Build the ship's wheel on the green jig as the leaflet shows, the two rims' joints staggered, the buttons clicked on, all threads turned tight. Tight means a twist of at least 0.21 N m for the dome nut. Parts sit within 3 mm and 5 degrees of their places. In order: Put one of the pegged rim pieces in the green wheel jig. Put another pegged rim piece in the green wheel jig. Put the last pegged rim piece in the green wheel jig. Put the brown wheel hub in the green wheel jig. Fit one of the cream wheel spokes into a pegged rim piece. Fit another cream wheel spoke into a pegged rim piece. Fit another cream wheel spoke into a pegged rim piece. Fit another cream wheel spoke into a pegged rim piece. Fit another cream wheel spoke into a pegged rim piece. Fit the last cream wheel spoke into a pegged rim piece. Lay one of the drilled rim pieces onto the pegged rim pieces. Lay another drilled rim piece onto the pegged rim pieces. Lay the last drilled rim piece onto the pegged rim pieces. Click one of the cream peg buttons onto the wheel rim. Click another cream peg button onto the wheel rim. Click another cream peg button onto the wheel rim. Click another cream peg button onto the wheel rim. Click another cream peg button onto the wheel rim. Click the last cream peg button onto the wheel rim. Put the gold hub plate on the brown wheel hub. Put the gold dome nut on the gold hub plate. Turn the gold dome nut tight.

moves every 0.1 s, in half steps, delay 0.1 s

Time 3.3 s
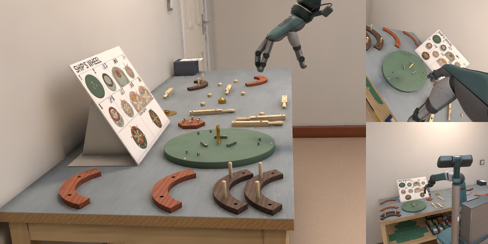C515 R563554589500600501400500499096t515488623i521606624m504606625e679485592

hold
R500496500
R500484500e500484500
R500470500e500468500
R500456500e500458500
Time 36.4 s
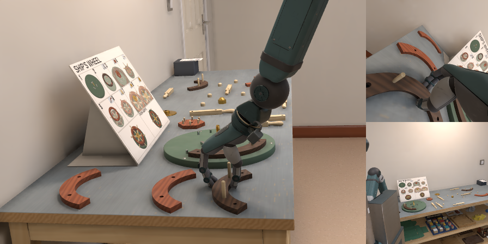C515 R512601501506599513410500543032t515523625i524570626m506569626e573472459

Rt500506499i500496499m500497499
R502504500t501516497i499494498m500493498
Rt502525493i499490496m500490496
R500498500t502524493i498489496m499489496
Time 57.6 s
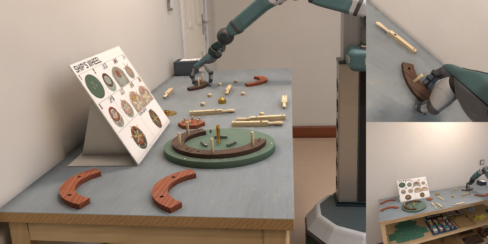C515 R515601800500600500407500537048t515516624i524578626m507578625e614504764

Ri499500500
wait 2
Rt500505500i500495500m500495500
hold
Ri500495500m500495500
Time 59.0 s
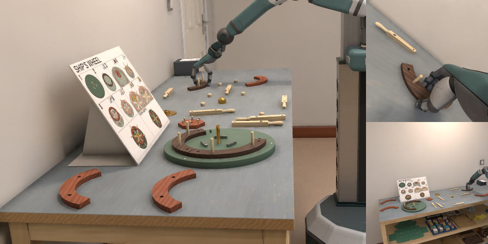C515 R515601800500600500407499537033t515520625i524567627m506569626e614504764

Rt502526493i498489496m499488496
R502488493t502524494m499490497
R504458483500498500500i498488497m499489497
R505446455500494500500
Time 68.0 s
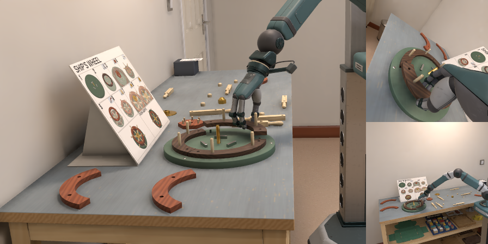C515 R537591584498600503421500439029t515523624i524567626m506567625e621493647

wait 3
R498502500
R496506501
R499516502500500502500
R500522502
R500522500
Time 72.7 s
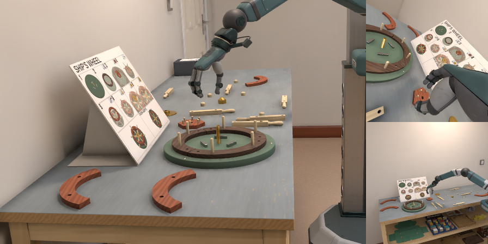C515 R514576627500600500409500459045t515517624i524577625m507576625e615497678

hold
hold
R500500500
hold
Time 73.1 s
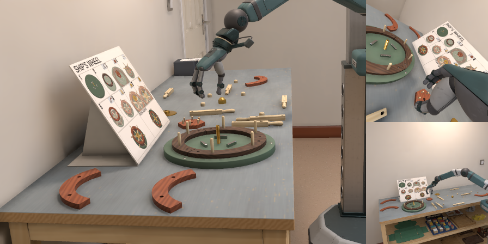C515 R514576626500600500409500458045t515517624i524577625m507576625e615497677

hold
hold
R496502501t500498500i500501500m500502500
R478518512500502500500t500486500i500513500m500514500
R458536523500506500500t500477500i500522500m500524500
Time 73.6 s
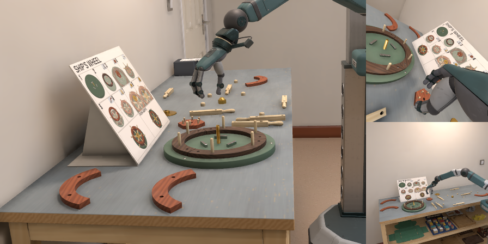C515 R514577627500600500409500458046t515517624i524577625m507577625e615497677

R445548528500508500500
R443548529500508500500t500488500i500511500
R454538524
R467528517500504502500i500501500
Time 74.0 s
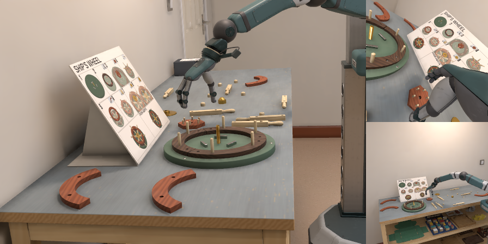C515 R504585632501600500407501463090t515495624i524599625m507600625e608510678

R480516511
R487510507
R491506504
R495504503500502500500
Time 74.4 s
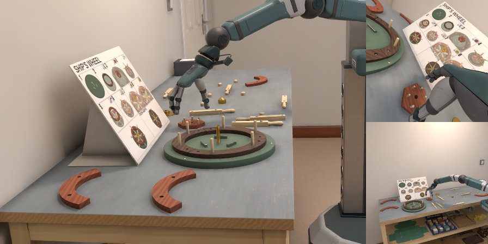C515 R499590634500600500407500464092t515493624i524600626m507601625e605518678

hold
hold
hold
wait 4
R501522498
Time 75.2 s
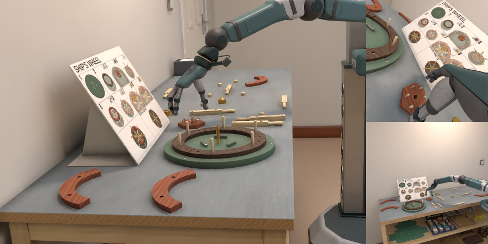C515 R498590635500600500406500465092t515493624i524600626m507601625e605519678

R501542496
R501546496500500500500
R500534498
R500520500
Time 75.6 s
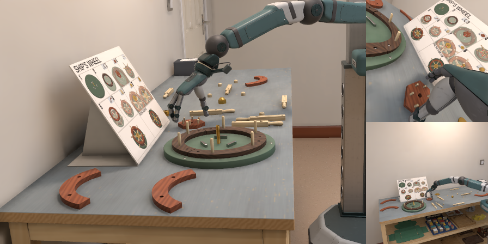C515 R498597634500600500406500465092t515493624i524600626m507601625e604523678

R500514500
R500510500
hold
hold
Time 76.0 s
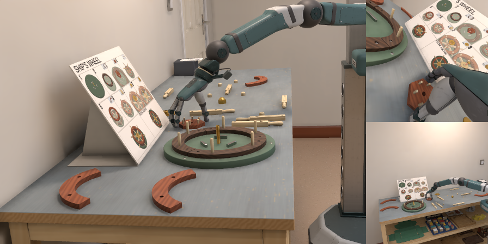C515 R498600634500600500406500465092t515493624i524600626m507601625e604525678

R500500500
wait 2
Rt500505500i500495500m500495500
hold
Rt500505500m500495500
Rt500504500i500496500m500495500
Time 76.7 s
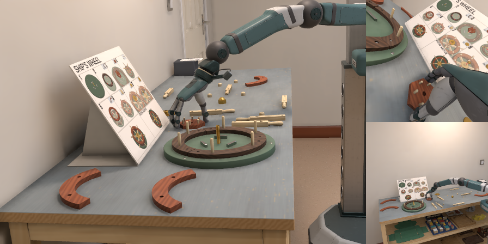C515 R498601634500600500406500465084t515497625i524596626m507597625e604525678

Rt500505500i500496500m500495500
Rt500505500i500496500m500495500
Rt500505500i500496500m500495500
Rt500499500i500496500m500499500
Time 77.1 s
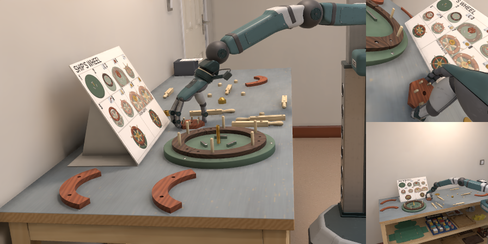C515 R498601634500600500406500465074t515502624i524591626m507591625e604525678

Rt500504500i500499500m500498500
Rt500513500i500496500m500495500
Rt501522500i499493501m500491500
Rt501521499i499491500m500490499
R502494501t501521499i499489500m500488499
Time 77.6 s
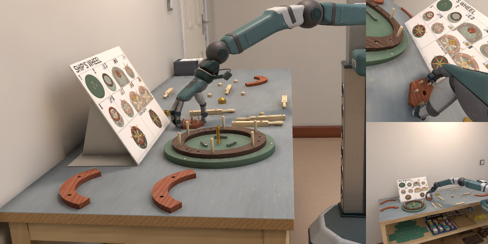C515 R498601634500600500406500465071t516505625i524591626m507591625e604525678

R507468502
R513438509
R535426522500502500500
R556432535
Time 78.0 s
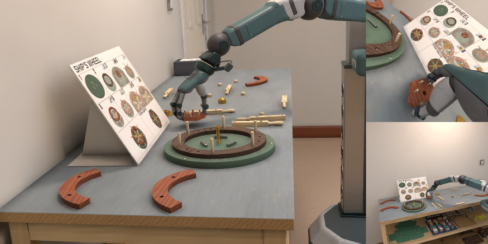C515 R500592636500600500406500465071t516505624i523590625m507590625e605518678

R568436541500504500500
R570438542500504498500
R571438544500504498500
R569438544
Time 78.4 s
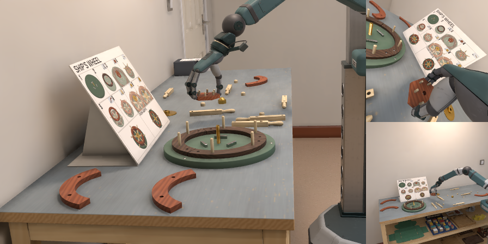C515 R514579644500600499405499468071t516504624i523590625m507590625e615493683

R569438544500504498500
R567440543
R562446540501504498500
R552454534
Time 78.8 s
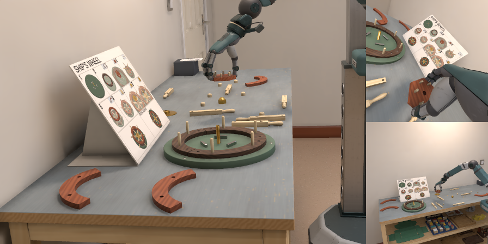C515 R528566653499600499405499470071t516504624i523590625m507590625e628476690

R530474519500502498500
hold
R498500500
hold
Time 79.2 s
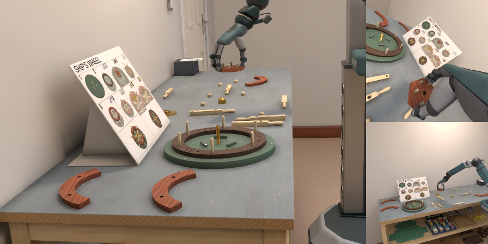C515 R534562656500600499404500471071t516504624i523590625m507590625e636470693

hold
hold
R500500500 B502500500
B510500500
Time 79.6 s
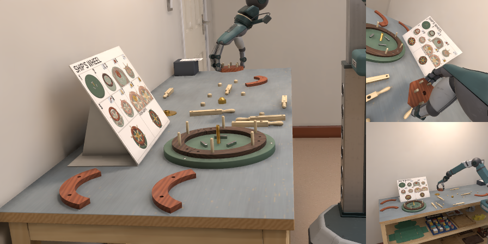C515 R534561656500600499404500471071t516504624i523590625m507590625e636470693

B520500500
B531500500
B541500500
B550500500
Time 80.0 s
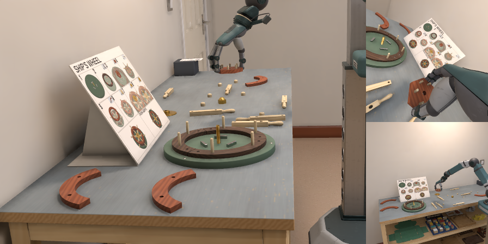C515 R532561647500600499404500471071t516504624i523590625m507590625e634470685

B557500500
B562500500
B567500500
B568500500
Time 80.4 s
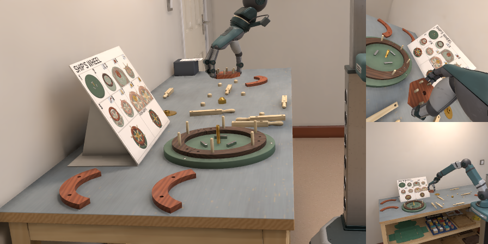C515 R527561623500600499404500471071t516504624i523590625m507590625e629470663

B569500500
Rt499521499 B568500500
B565500500
B560500500
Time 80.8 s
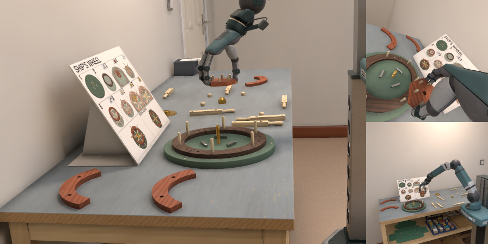C515 R520561595500600499404500471071t515504625i523590625m507590625e623470634

R500500502500500500500 B554500500
B545500500
B537500500
B527500500
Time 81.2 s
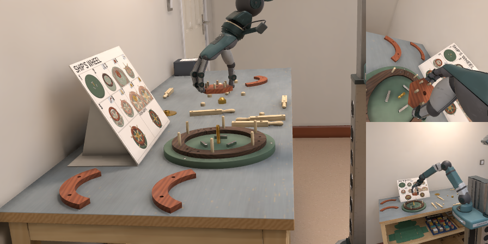C515 R516562573500600499404500471071t514504624i524590625m507590625e618470611

Rt502521499m499488499 B516500500
hold
hold
hold
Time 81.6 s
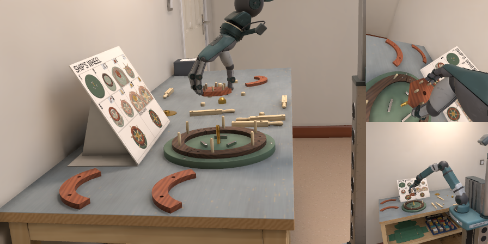C515 R515562568500600499404500471071t515504625i523590625m506590625e617470604

hold
R502536500
R502572501
R502582501
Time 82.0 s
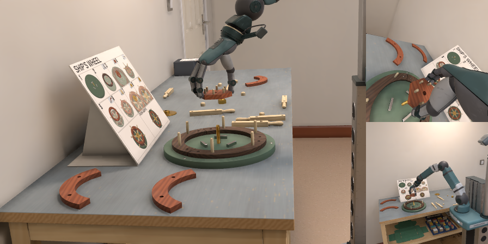C515 R515566568500600499404500471071t515504625i523590625m506590625e616471604

R502568501502498500500
R502546501
R500528502500500500500
R500516500
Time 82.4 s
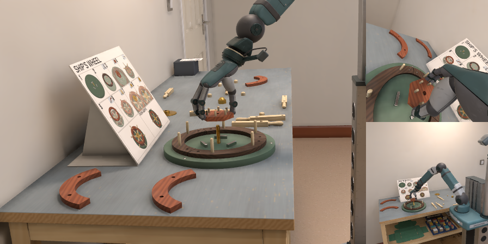C515 R515579568501600500404501471071t515504625i523590625m506590625e610475602

R502508500
R502504500
hold
hold
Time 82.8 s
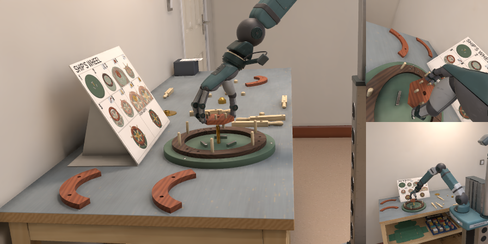C515 R515581568501600500404501471071t515504625i523590625m506590625e609476602

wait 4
R500502500
R500506498500498502500
R499510496
R500512498
R498510500
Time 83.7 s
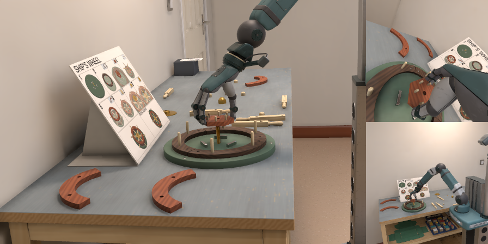C515 R515582568500600500405500470071t515504625i523590625m506590625e609476601

R500510500
R500510500
R500512500t500521499
R500512500
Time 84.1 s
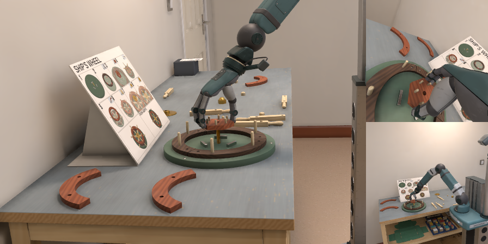C515 R515584568500600500405500470071t515504625i523590625m506590625e608477601

R500512500
R500512500
R500510500
R500510500
